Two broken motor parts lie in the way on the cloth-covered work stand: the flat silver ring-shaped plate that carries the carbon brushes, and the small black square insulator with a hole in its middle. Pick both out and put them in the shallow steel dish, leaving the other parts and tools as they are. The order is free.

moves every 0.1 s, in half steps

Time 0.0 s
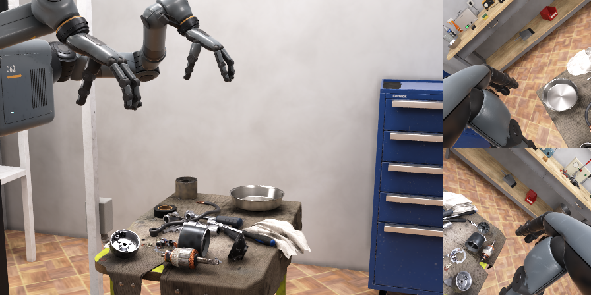C513 R444540531500600500596500472096t517487622i529606624m506607625r482607621e341527509 L491536646500600500404500529096t517513622i529394623m506393625r482393621e437535726

hold
Lm500502500
Lm500519499r501511501
Lm500544486r504542495
Li500501500m500555464r505563468
Lm500542457r504552450
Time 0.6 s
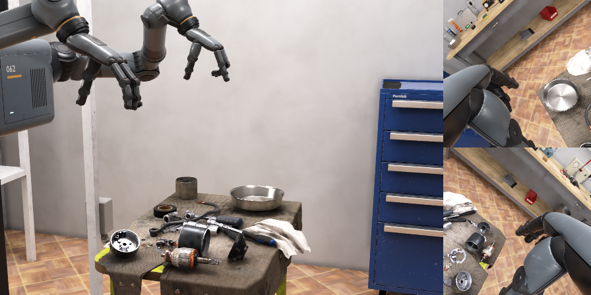C513 R444540531500600500596500472096t517487622i529606624m506607625r482607621e341527509 L491536646500600500404500529076t517513622i529395624m506446601r487448604e437535726

Lm500519469r501525456
hold
Lm500502493r500501493
Li500501501m500500495r500499495
L493510487500504500500t500494502i499511502
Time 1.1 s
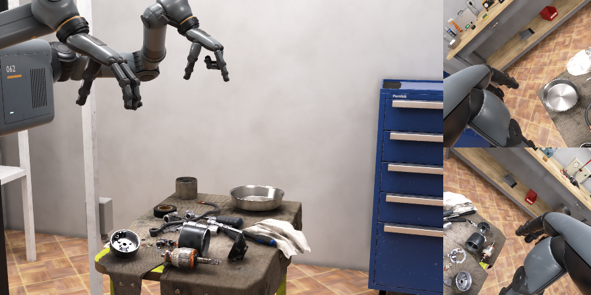C513 R444540531500600500596500472096t517487622i529606624m506607625r482607621e341527509 L491537646500600500404500529071t517513622i529396624m506456576r487460568e437535726

L483526470500512500500t500489502i499517500
L472544448500520500500t500488502
L464558433500528500500t500489499i499510492
L459564426500530500500t500490494i500510486
L458566424500530500500t500490490i499510486
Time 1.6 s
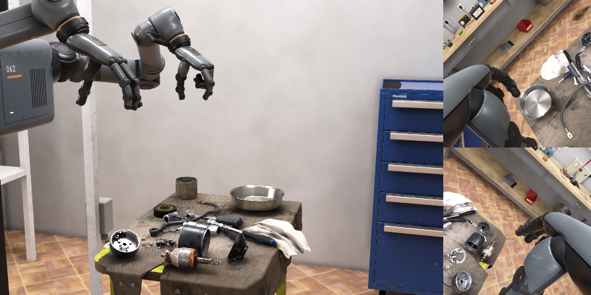C513 R444540531500600500596500472096t517487622i529606624m506607625r482607621e341527509 L482550630500600500413500549040t517494621i527420614m506456575r487460567e439542722

L458566424500530500500t500488485i499510491
L458566424498532501500t500489488i499509497
L458566424498532501500t500490493i500504500
L459566426500530500500t500494499
L459566426499530498500t500495499i499508498m500500498r500500499
